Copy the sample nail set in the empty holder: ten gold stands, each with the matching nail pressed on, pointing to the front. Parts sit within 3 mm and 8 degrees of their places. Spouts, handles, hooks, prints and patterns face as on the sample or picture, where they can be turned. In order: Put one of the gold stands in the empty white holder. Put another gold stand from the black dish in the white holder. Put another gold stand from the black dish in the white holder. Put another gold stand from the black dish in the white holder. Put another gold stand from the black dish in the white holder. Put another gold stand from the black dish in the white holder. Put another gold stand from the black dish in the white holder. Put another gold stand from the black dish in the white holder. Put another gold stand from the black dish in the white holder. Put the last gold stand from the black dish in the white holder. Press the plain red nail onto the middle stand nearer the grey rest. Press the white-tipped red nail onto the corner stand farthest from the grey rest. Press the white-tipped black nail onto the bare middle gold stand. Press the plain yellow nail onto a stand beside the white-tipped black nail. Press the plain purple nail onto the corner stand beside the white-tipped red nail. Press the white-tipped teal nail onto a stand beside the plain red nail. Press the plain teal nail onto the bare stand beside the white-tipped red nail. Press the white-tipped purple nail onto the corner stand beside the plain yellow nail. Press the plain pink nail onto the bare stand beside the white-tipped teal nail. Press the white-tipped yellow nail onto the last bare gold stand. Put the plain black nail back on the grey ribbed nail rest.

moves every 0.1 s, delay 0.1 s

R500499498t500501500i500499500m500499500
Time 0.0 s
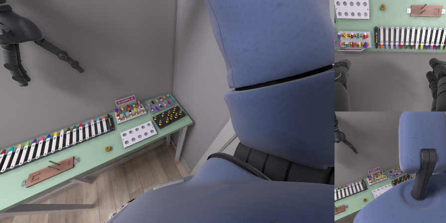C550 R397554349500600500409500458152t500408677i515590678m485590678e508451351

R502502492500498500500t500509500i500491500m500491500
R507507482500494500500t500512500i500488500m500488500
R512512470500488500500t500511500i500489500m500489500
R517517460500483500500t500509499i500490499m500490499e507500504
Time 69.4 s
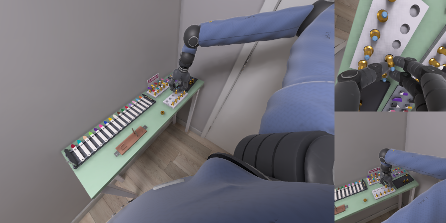C550 R523627414486597519405482525003t500486676i515515678m485509677e636518372

R499501499
R500500498
hold
hold
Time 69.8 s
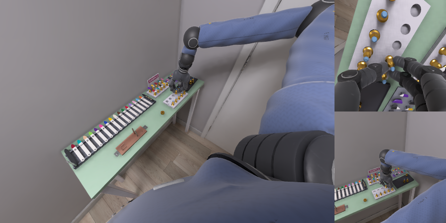C550 R523627414486597519405482525003t500486676i515515678m485509677e636518373

R499499499t500502500i500496499
R499501499t500501500i500499500
Rt500499500i500501500m500501500
R500499499t500498500i500502500m500503500
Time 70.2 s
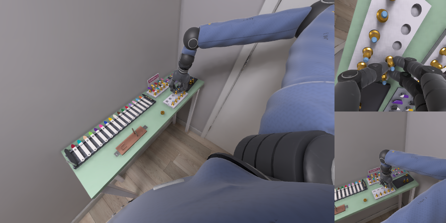C550 R523628414486597519405482525005t500485677i515516679m485509677e636518373

Rt500496499i500503499m500504500
Rt500496499i500504499m500505500
Rt500496500i500503500m500507501
hold
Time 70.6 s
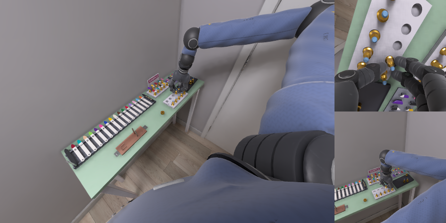C550 R523628414486597519405482525014t500481676i515519678m485515678e636519373

Rm500505501
hold
hold
R499489499
R501480500
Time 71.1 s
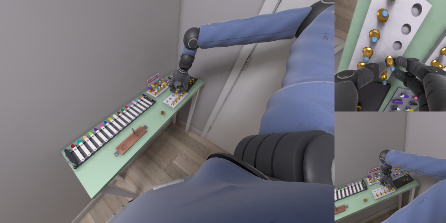C550 R523628414486597519405482525017t500480676i515520678m485519678e636518372

R507475506500501500500e506492493
R515475514500502499500
R524481524501503499500
R531490531500504498500
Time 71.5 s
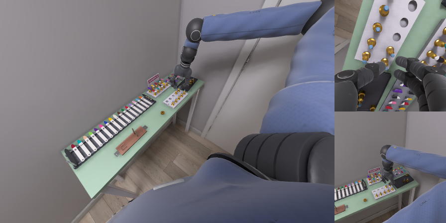C550 R528618419487597520405482527017t500480676i515520678m485519678e641516369

R533494535500505498500e508503494
R534495536501505497500e508501494
R534495534501505497500e507502495
R534496533501505498500e506504496
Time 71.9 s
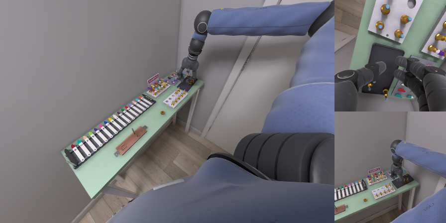C550 R543616435491598520407485533017t500480676i515520678m485519678e644517366

R532498533501505498500
R529500530501504497500i500499500
R521504522501503498500
R513507513501503498500
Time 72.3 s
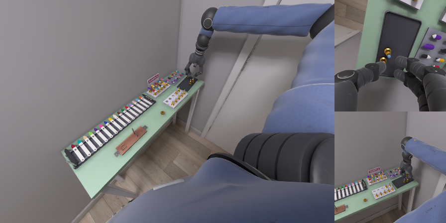C550 R557616449495598520409487539017t500480676i515519678m485519678e645518365

R506505505
hold
hold
R500498498500500500500
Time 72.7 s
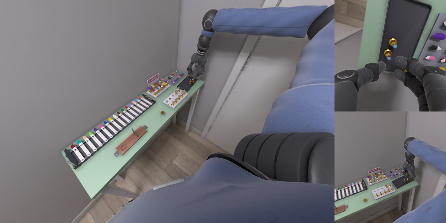C550 R559618452497598521410488541016t500480677i515519678m485519678e645519366

R500498499
R499502499
R499510499
R500516499e499505502
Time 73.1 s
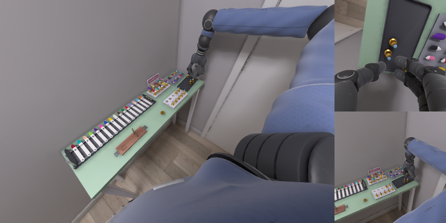C550 R559621452497598521410488541016t500480677i515519678m485519678e645520366

R500519499e499505502
R499516499
R500510498
R500504498
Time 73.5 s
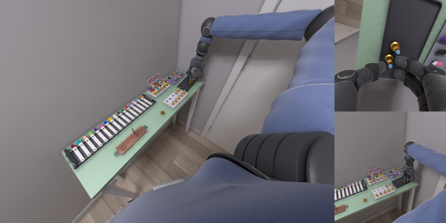C550 R559628452497598520410488541016t500480677i515519678m485519678e644521367

hold
hold
hold
Rt500505500i500495500m500495500
hold
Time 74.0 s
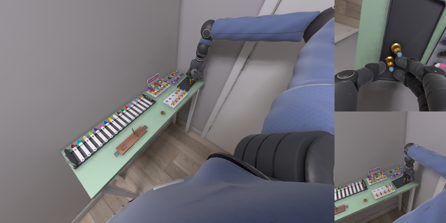C550 R559629452497598521410488541016t500480677i515519678m485519678e644522367

Rt500505500i500494500m500495500
Rt500505500i500494500m500494500
Rt500499500i500499500m500495500
Rt500499500m500494500
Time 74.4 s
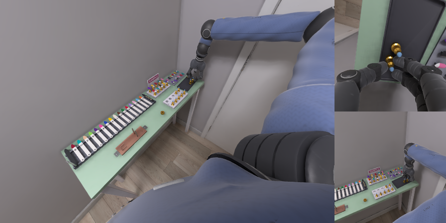C550 R559628452497598521410488541006t500485677i515514679m485511678e644522367

R499499499t500503499i500496498m500499499
Rt500506498i500495498m500499499
hold
Ri500495499
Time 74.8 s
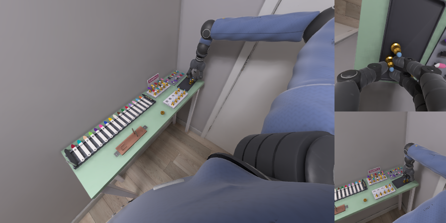C550 R559629452497598521410488541004t500485677i515514679m485509677e644522367

hold
hold
R500490499
R499480498
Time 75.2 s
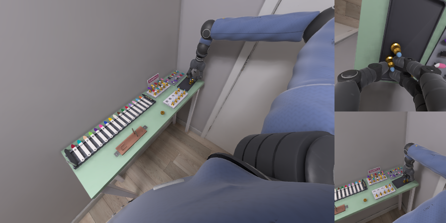C550 R559628452497598520410488541003t500486676i515514679m485509677e644521367

R496470495
R491466490500498500500e499489498
R480475479500497500500e496488500
R470486468500497500500
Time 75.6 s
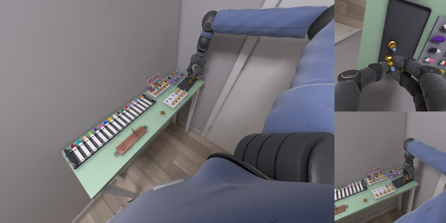C550 R555616447496598521409488539003t500486676i515514679m485509677e644517366

R466494464500496500500
R465497464499496500500
R465498464499496500500e488494508
R465498463500496500500e486492508
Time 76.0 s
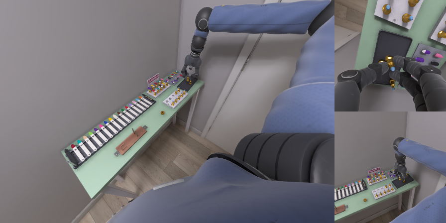C550 R542614434495598521407488534003t500486676i515514679m485509677e640514368

R465498463500496500500e485493509
R465499463499496500500e484494510
R465500463499496500500e482494511
R467503465499496501500e481497511
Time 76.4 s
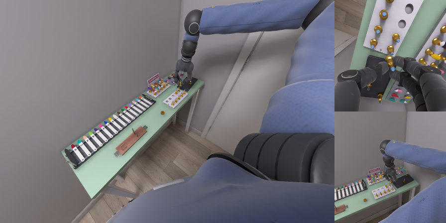C550 R525615416494598521405489528003t500486676i515514679m485509677e632510373

R474510472499497501500e485501510
R483517481499498500500i500494498e490505509
R492518490
R498514497
